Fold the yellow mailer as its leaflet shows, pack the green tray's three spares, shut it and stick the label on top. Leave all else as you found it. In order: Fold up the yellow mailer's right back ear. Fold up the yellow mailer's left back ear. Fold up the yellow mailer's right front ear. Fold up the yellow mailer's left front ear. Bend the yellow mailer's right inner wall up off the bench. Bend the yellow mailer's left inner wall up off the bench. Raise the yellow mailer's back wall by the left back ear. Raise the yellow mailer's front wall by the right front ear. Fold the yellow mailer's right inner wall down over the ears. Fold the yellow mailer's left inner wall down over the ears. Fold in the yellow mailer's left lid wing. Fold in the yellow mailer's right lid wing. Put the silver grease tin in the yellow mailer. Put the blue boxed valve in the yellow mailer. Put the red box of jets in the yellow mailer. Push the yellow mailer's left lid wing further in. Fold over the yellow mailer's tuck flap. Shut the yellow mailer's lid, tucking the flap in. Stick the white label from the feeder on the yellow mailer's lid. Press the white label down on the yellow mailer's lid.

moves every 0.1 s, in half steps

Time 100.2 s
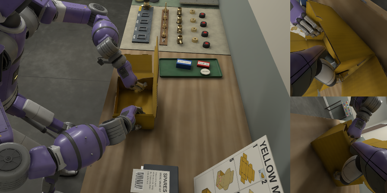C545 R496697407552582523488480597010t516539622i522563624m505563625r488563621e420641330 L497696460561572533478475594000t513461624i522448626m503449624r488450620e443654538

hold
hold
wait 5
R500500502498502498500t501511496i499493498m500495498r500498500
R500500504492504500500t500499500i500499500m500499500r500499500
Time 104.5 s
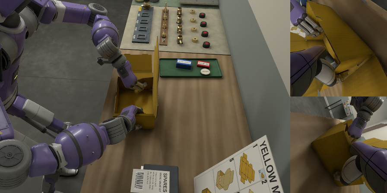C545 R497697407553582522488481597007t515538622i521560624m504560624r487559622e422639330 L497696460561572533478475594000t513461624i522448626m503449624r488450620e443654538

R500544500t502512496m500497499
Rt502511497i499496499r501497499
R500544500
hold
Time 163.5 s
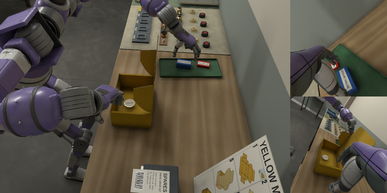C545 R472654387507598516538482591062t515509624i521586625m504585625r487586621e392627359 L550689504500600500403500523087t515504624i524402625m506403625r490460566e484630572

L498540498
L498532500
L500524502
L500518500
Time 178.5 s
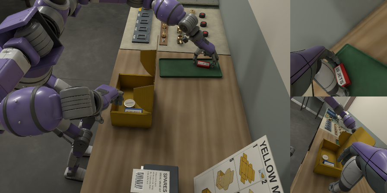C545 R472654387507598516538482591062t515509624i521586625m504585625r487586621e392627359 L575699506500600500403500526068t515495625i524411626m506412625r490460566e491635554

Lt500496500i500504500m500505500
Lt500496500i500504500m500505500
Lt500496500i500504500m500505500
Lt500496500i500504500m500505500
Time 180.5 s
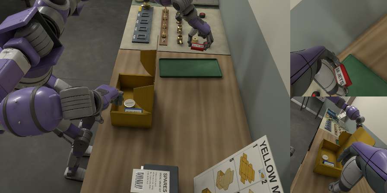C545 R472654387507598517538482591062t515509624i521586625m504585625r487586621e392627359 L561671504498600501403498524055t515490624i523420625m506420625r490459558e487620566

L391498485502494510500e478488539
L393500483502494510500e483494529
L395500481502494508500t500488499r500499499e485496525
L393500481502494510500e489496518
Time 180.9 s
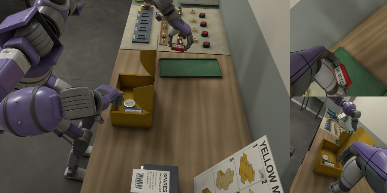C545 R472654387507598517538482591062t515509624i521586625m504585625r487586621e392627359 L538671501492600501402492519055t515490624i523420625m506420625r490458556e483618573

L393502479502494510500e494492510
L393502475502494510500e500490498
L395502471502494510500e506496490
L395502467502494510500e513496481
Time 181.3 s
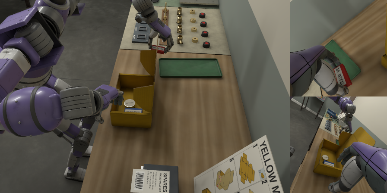C545 R472654387507598516538482591062t515509624i521586625m504585625r487586621e392627359 L515671496486599502402486515055t515490624i523420625m506420625r490457556e483617574

L396504463502494510500e519494469
L398502463502494510500e524494457
L396502461502494510500e528496447
Re498498500 L400504459502494510500e529492433
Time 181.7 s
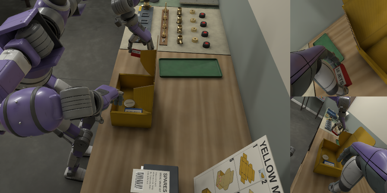C545 R472654387507598516538482591062t515509624i521586625m504585625r487586621e392628359 L492671488480598502403480510055t515490624i523420625m506420625r490457556e487616565

L406502450502494510500
L417504434502496508500
L440504417
L465500400500498500500
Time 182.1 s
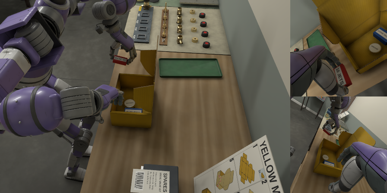C545 R472654387507598516538482591062t515509624i521586625m504585625r487586621e392627359 L475672474476597502403476507055t515490624i523420625m506420625r490457556e494615543

L483500395e507494382
L487500391498500498500
L502498408498500494500
L527498435499500488500
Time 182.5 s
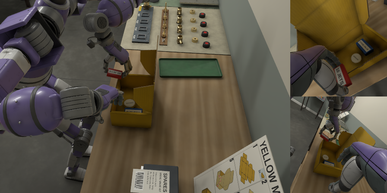C545 R472654387507598516538482591062t515509624i521586625m504585625r487586621e392627359 L472671452478597502403478506055t515490624i523420625m506420625r490457556e494614519

L552500466497500482500
L570500495497502476500
L576500511497500476500
L565498513497500478500e503484528
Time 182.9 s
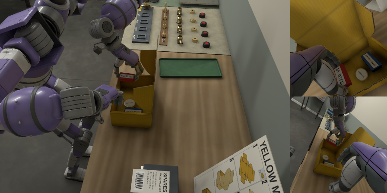C545 R472654387507598516538482591062t515509624i521586625m504585625r487586621e392627359 L486672449493600501400493506055t515490624i523420625m506420625r490457556e494612519

L546500510499500484500
L522500505
hold
hold
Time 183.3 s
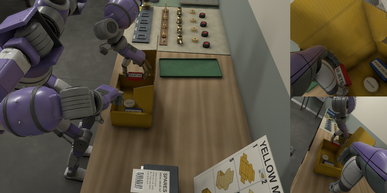C545 R472654387507598516538482591062t515509624i521586625m504585625r487586621e392627359 L493671450500600500400500507055t515490624i523420625m506420625r490457556e494611522

hold
L498520500
L498544500
L500560498
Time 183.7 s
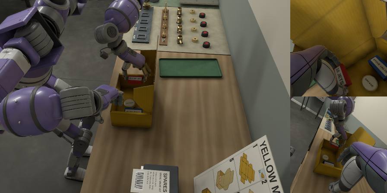C545 R472654387507598516538482591062t515509624i521586625m504585625r487586621e392627359 L492678450500600500400500506055t515490624i523420625m506420625r490457556e494613521

L500570498
L498572500e500538490
L498572500e500536492
L500558500e500530496
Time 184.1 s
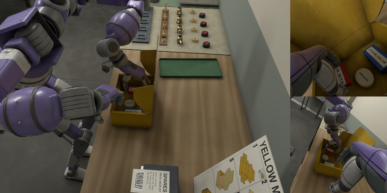C545 R472654387507598516539482591062t515509624i521586625m504585625r487586621e392627359 L492693450500600501400500507055t515490624i523420625m506420625r490457556e495622519

L500542500
L500530500
L500522500
L500512500
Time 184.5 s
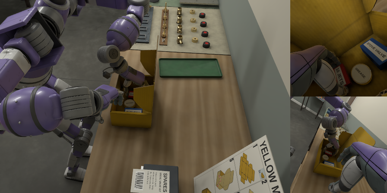C545 R472654387507598516538482591062t515509624i521586625m504585625r487586621e392627359 L492699450500600500400500506055t515490624i523420625m506420625r490457556e494627518

L500504500
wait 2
Lt500494500i500503500m500503500
Lt501500500i500501500m500501500
Lt500501500i500499500m500499500
Lt500501500i500498500m500498500
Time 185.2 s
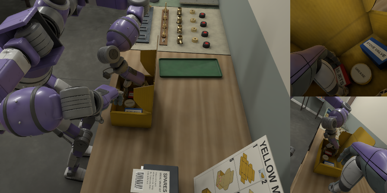C545 R472654387507598516538482591062t515509624i521586625m504585625r487586621e392627359 L492699450500600500400500507057t515492624i523420625m506420626r490457556e494627518

Lt500501500i500497500m500497500
Lt500502500i500497500m500497500
Lt500506500i500492500m500492500r500501504
Lt500505500r500502506
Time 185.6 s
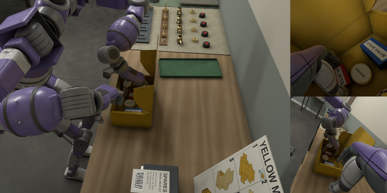C545 R472654387507598516538482591062t515509624i521586625m504585625r487586621e392627359 L492699450500600500400500506062t515493624i524417625m506416626r490457556e494627518

Lt500503500r500503507
Lr500501506
Lr500500504
L500498500r500500503
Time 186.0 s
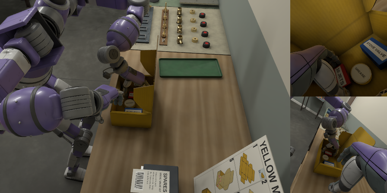C545 R472654387507598516538482591062t515509624i521586625m504585625r487586621e392627359 L492699450500600500400500506072t515497624i524410625m507410626r490460564e494627518

L500496500t500499500
L500494500
L500484500
L500462500
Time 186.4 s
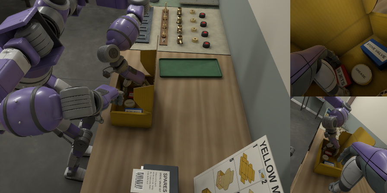C545 R472654387507598516538482591062t515509624i521586625m504585625r487586621e392627359 L492697450500600500400500506072t515497624i524410625m507410626r490460566e494626518

L500438500e502458506
L500416500e502444510
L494410500500502502500e499444512
L484412497500502504500
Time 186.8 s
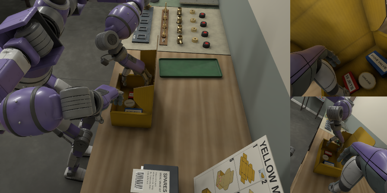C545 R472654387507598517538482591062t515509624i521586625m504585625r487586621e392627359 L492681450500600500400500507072t515497624i524410625m507410626r490460566e495616520

L464434492501500512500
L439462487503500520500
L422486490503500524500
L424498504501500526500e499510488
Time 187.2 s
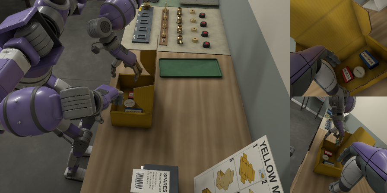C545 R472654387507598516538482591062t515509624i521586625m504585625r487586621e392627359 L479671448487599501401487507072t515497624i524410625m507410626r490460566e494613517

L445502529501500520500
L477502559501500512500
L500500582502500508500
L510500597
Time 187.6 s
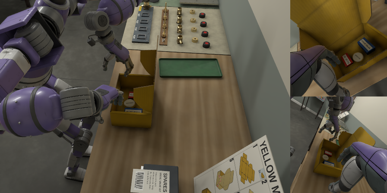C545 R472654387507598517538482591062t515509624i521586625m504585625r487586621e392627359 L472671460477597502403476507072t515497624i524410625m507410626r490460566e495614527

L515500605500502502500
L519498603500506502500e484500627
L534496590498514498500e472496631
L557494569496524494500e460500622
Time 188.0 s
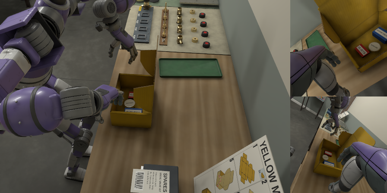C545 R472654387507598517538482591062t515509624i521586625m504585625r487586621e392628359 L477671481476597501404476512072t515497624i524410625m507410626r490460566e492615554

L567492559494532492500e449506618
Re498496500 L565490559494534490500
L553492563495534488500
L543490568493536488500
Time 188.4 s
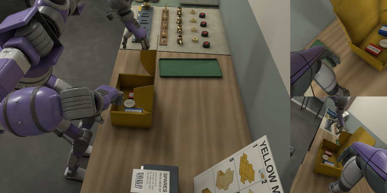C545 R472654387507598517539482591062t515509624i521586625m504585625r487586621e392627359 L490669494483599502408484536072t515497624i524410625m507410626r490460566e480617578

L531488569493536488500
L519492569492534490500
L519490567492534490500
L527490563494534490500
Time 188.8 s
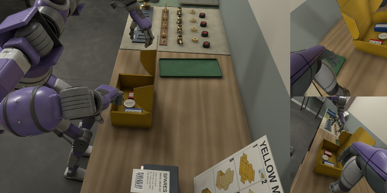C545 R472654387507598517538482591062t515509624i521586625m504585625r487586621e392627359 L496667507491600500418493557072t515497624i524410625m507410626r490460566e460620596

L535492562494536490500
L541492562492536490500
L543492562492534490500
L543490560493534488500
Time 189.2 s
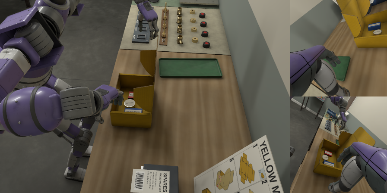C545 R472654387507598517538482591062t515509624i521586625m504585625r487586621e392627359 L505665522499600495437503578072t515497624i524410625m507410626r490460566e447621603

L541492556494534490500
L538492550496530490500
L524496535496520494500
L511498517498510496500
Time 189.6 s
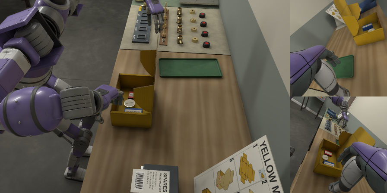C545 R472654387507598516538482591062t515509624i521586625m504585625r487586621e392627359 L512664532504599491455510589072t515497624i524410625m507410626r490460566e444622605

hold
hold
hold
B499498500
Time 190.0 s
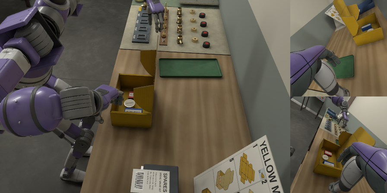C545 R472654387507598516538482591062t515509624i521586625m504585625r487586621e392627359 L513663533505599490457511589072t515497624i524410625m507410626r490460566e444622605

B497494500
B493488500
B489482501
B486476501
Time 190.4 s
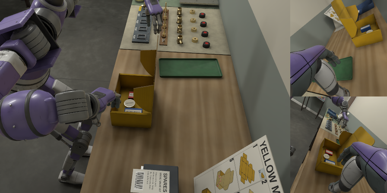C545 R469654383507598516538482591062t515509624i521586625m504585625r487586621e389627354 L510664529505599490456511589072t515497624i524410625m507410626r490460566e441622600

B484471501
B482468501
B480466501
B479464501
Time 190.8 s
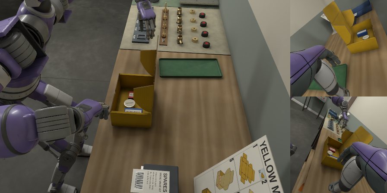C545 R461654370507598516538482591062t515509624i521586625m504585625r487586621e380627342 L501663516505599490456511589072t515497624i524410625m507410626r490460566e432622588

L498500500 B480465501
B481467501
B483470501
B485474501
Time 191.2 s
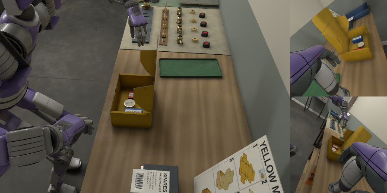C545 R451654356507598517538482591062t515509624i521586625m504585625r487586621e371627328 L491663502505599491456511589072t515497624i524410625m507410626r490460566e422622574

B487477501
B491483500
B494489500
hold
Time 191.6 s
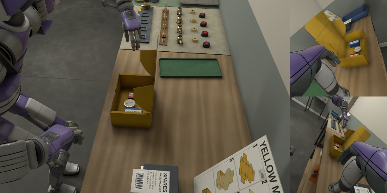C545 R446654349507598517538482591062t515509624i521586625m504585625r487586621e367627321 L486663495505599491456510589072t515497624i524410625m507410626r490460566e417622567

hold
hold
hold
hold
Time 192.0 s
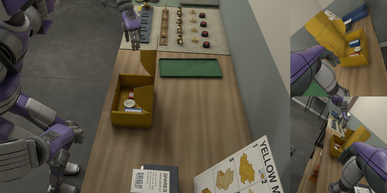C545 R447654349507598516538482591062t515509624i521586625m504585625r487586621e367627321 L487664496505599491456511589072t515497624i524410625m507410626r490460566e417622567

hold
hold
R505502522500508502500t500503500i500496500m500497500r500497500 L502502498498502500500t500497500i500503500m500503500
R509506547498518504500t500505500i500494500m500495500r500495500 L504504496i500501500m500501500
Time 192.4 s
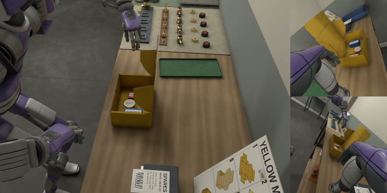C545 R447654351506598516540482590061t515509624i521585625m504585625r487586621e366627321 L487664495505599490456511589071t515496624i524411625m507410626r490460566e417622567

R512510569496526504500t500505500m500495500r500495500 L506504498498502500500t500493500i500504500m500503499r500500499
R516512581496532506500t500505500i500495500m500495500r500495500 L506506498496504498500t500499500i500501500m500500499r500499500
R517512587498536506500t499500500i500500501m500499500r500495500 L506506496496504498500t500495500i500503500m500503500
R519512587498536506500t500504500i500497500m500499500 L508506494496504498500t499500500r500500501
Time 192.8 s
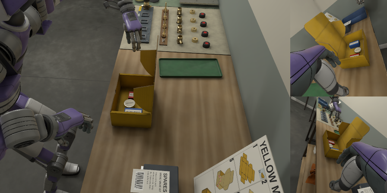C545 R450656365505599512557487581050t516514624i521579625m504579625r487580621e366626320 L488665495506599488458513590064t515492624i524413625m506412625r490460565e418623566

R519512587498534504500t500501500m500498500r500498500 L510506495494506498500t500496500i500502500
R523512587496534504500t500503500m500498500 L510508495494506498500t500501500
R542510576496534506500t500509499i500495499m500496499 L510508495494506500500
R562512569498534506500t500502500i500499500m500499500 L510508495494506500500
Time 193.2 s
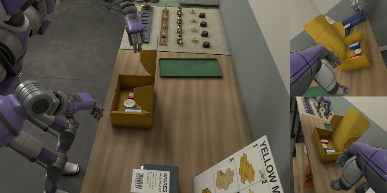C545 R454659383504600507576492564046t515516624i521577625m504578625r487577621e379621319 L490666493506599484462517591060t515490624i523415625m506415625r490460566e420624565

R566512574498534506500t500499500i500501500e634472507 L510508495494506498500
R561512589498536506500e651466524 L510508495494506498500e502498500
R545512601496536504500e656464545 L510508497494506498500e508508496
R530514608496536504500e660464569 L510510497496506498500
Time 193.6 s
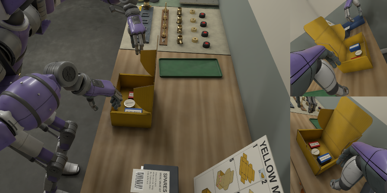C545 R468662403500600504591498541045t515517624i521577625m504577625r487577621e411615324 L492668492507597479467522592061t515491624i523415625m506415625r490460566e422624565

R510512607496536506500 L508508494496506498500
R492510602498536506500 L508506494494504498500
R477512591498536506500 L508508494494504500500
R469512582496534506500 L510506495494506500500
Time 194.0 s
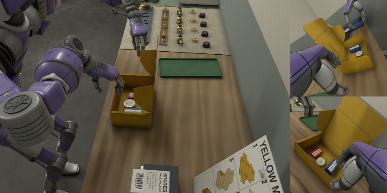C545 R467664425496600502599503515045t515517624i521577625m504577625r487577621e440609344 L494670490507597475471526592061t515491624i523415625m506415625r490460566e424626564

R482516581496532506500e586486621 L510508495494506498500
R499520586498528504500e571492622 L510508495494506498500
R517526585498520504500e554506609 L510508497494506498500
R527530584e541516598 L508508494494506498500
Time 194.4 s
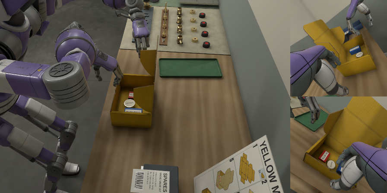C545 R466669442493600500600507495045t515517624i521577625m504577625r487577621e456608369 L496671489507595470476530592061t515491624i523415625m506415625r490460566e427628562

R526538568500504500500e526522574 L510506493494506498500e502504498
R519552549e517532553 L510508495496506500500
R509564525e511538527 L510508495496504500500e512508493
R504576508e507546510 L508510494496504498500
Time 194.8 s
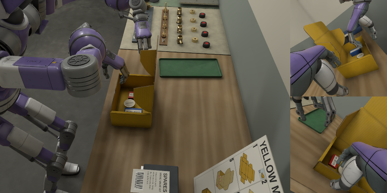C545 R471679454493600500600507493045t515517624i521577625m504577625r487577622e460614382 L499673488507594467480534592061t515491624i523415625m506415625r490460566e429628561

R500578500e504552504 L506508496496504498500
R500566500e502540504 L506498496496504498500
R498558498e502530504 L504506496496504500500
R498544498 L504506496
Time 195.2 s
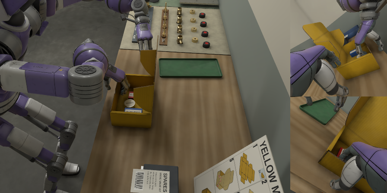C545 R471694453493600500600507493045t515517624i521577625m504577625r487577622e461624383 L500674487506593464483537591061t515491624i523415625m506415625r490460566e431631560

R500528500
R500520500 L502500500
R500514500
R500514500 L500502500500502500500
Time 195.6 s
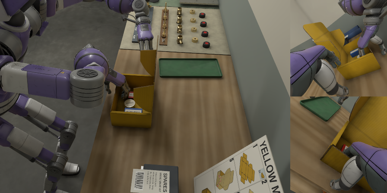C545 R471699453493600500600507493045t515517624i521577625m504576625r487577621e461627384 L500674487506593463483537591061t515491624i523415625m506415625r490460566e431631559

R500516500
R498520500
R498520500i501502501m500502501
R496520500m500503502
